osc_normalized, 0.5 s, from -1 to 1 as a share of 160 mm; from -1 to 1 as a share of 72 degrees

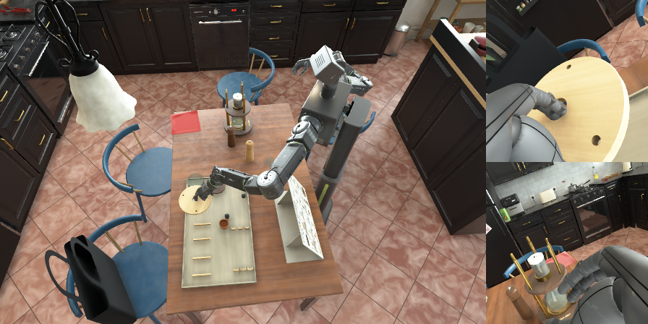R 301 -341 394, 8 86 -50, 100 -9 0, 27, tips 13 20 105, 18 59 106, 3 59 106, -11 60 102, -23 61 92. L 437 554 181, 0 0 -100, -68 -73 0, 64, tips 13 -2 105, 19 -79 106, 7 -80 105, -8 -34 48, -18 -34 44. Base. Camera -83 1112 1516, 27 -52 -81, -89 -46 0

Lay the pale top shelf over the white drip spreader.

[0.002, -0.002, -0.001, 0.000, 0.000, 0.000, 0.33, 0.000, 0.000, 0.000, 0.000, 0.000, 0.000, 0.000, 0.000, 0.000, 0.000, 0.000, 0.000, 0.000, 0.000, 0.000, 0.412, -0.585, 0.245, 0.002, -0.003, -0.212, -0.24, 0.000, 0.000, 0.000, 0.000, 0.000, 0.000, -0.008, 0.001, 0.004, -0.006, -0.005, -0.005, -0.002, -0.006, -0.006, 0.000, 0.000, 0.000]
